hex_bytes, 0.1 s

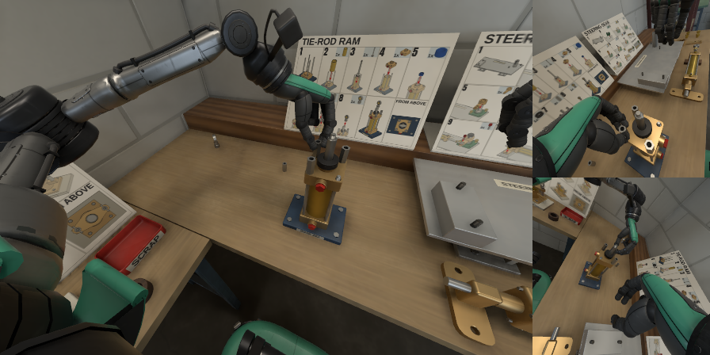R 317 136 176, 1 100 1, -73 -1 69, 26, tips 14 26 124, 24 67 125, 6 67 125, -10 40 66, -21 39 59. L 89 210 305, 16 94 -30, -89 0 -45, 6, tips 15 -37 124, 23 -57 125, 6 -59 125, -10 -40 61, -21 -39 55. Base. Head 24 36. Camera 1258, -5 70 71, 100 7 0

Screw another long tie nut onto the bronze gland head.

800800800800800800BB38008008008008008008008008008008008008008008008017F68017257FFA6AFFF800800800800800800800800800800800800800800800800800800800800
